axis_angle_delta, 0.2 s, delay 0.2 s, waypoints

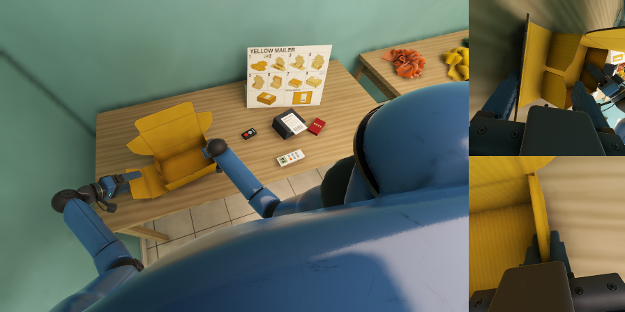R 555 -119 36, 52 2 -85, 5 -100 1, 13. L 524 227 88, 29 -71 -64, 3 -66 75, 76. Base. Camera 86 -27 831, 43 -20 -88, -42 -91 0

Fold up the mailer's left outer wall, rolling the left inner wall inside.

right position: 0.0 0.0 -0.8; rotation: -0.53 0.79 -0.30 0.6; gripper: 0.7
left position: 0.1 0.8 -1.7; rotation: -1.00 -0.03 0.00 3.4; gripper: 3.5
base: 0.0 0.0 0.0
